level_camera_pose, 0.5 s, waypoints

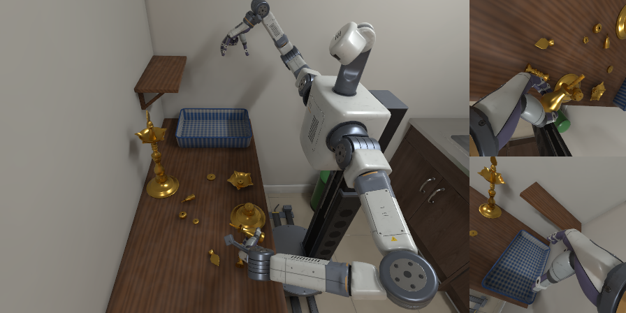R 17 400 1258, 0 100 0, -100 0 -5, 96, tips 15 -12 123, 24 105 124, 6 106 125, -10 40 66, -21 39 60. L 96 780 494, 31 27 91, 43 -90 12, 42, tips 15 -18 124, 24 -74 126, 6 -75 126, -10 -43 56, -22 -42 51. Base. Camera 1721, 2 64 76, 100 -4 0
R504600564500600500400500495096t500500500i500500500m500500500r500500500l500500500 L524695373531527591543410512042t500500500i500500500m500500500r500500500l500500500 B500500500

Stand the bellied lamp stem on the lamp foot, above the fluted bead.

R505600565500600500400500495096 L524693393504536593580442519027t502472492i497515497m500515496
